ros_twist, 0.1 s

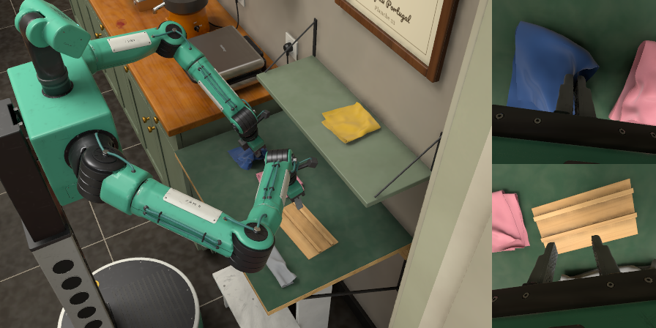R 609 -273 139, 25 0 -97, 0 -100 0, 47. L 642 61 39, 25 10 -96, 12 -99 -7, 4. Base. Camera 24 -1251 1504, 28 63 -72, 89 -45 -5

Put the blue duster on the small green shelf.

right_twist: {linear: {x: 0.000, y: 0.000, z: 0.000}, angular: {x: 0.00, y: 0.00, z: 0.00}}
right_gripper: {position: 0.047}
left_twist: {linear: {x: -0.004, y: 0.022, z: 0.062}, angular: {x: -0.13, y: -0.02, z: 0.00}}
left_gripper: {position: 0.001}
cmd_vel: {linear: {x: 0.000, y: 0.000}, angular: {z: 0.00}}
